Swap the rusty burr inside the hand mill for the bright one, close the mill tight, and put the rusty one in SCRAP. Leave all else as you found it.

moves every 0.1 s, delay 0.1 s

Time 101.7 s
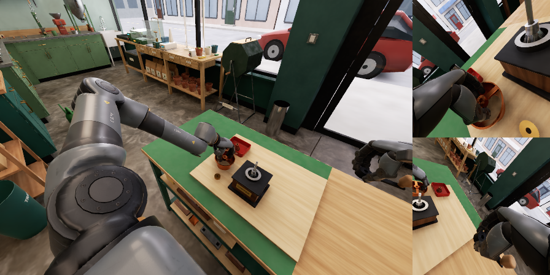C541 R605582312500600500526500597017t517531622i525566623m506563622r486543557e622543202 L524645378500600500415500448032t517477623i526428624m506429624r487460567e435546338

Lt501494499i500502500m500502499r500500499
Lt500498500i500503500m500503500r500500501
Lt500497500i500504500m500504500r500500501
Lt500503500i500504500m500503500r500500501
Lt500496499i500501500m500500499r500500499
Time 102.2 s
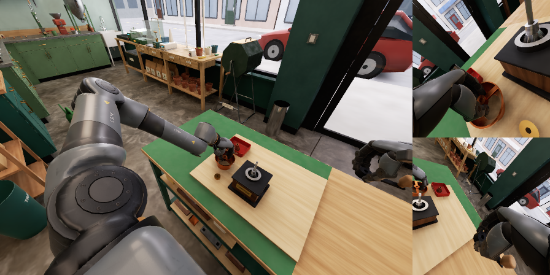C541 R605582312500600500526500597017t517531622i525566623m506563622r486543557e622543202 L524645378500600500415500448019t517471623i525435625m506436624r487460567e435546338

Lt501489497i500504498m500503498r500500497
L500498499t501483495i500506497m500505497
L500492499i499507498r500500497
L500483500i499509498m500506498r500500497
L502471497r500500497
L505461492r500500497
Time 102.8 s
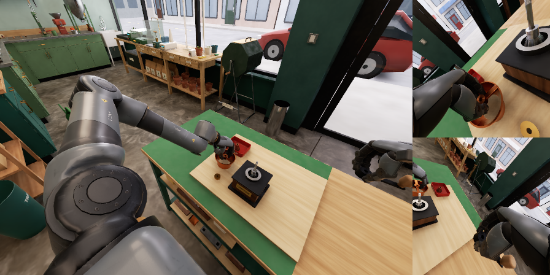C541 R605582312500600500526500597017t517531622i525566623m506563622r486543557e622543202 L524642378500600500415500448015t516468622i525435624m506437623r487460563e434544337

L508455489r500500497
L510455486500501500500
L511454485r500499497
L512455484e494484492
L514457481
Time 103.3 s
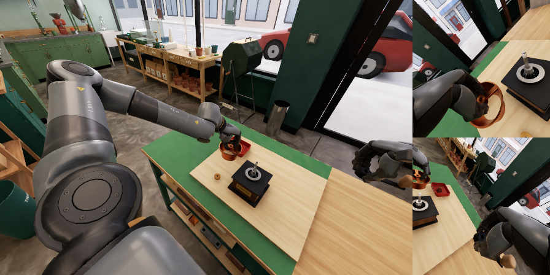C541 R605582312500600500526500597017t517531622i525566623m506563622r486543557e622543202 L528618372500600500414500449015t516468623i525435624m506437623r487459559e429534333

L517459478500501500500t502487497r500499499
L519463475
L521465473500501500500
L523469471
L524472469500501500500
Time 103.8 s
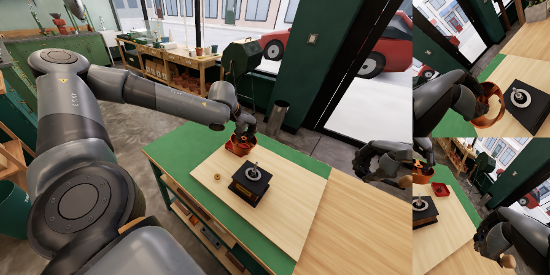C541 R605582312500600500526500597017t517531622i525566623m506563622r486543557e622543202 L538597360500600500414501450015t516468623i525436624m506437623r487458557e429529331

L524476468
L522484472500501500500e518490506
L513503483
Rt507537482i498476490 L504521495
L499525500499500500500
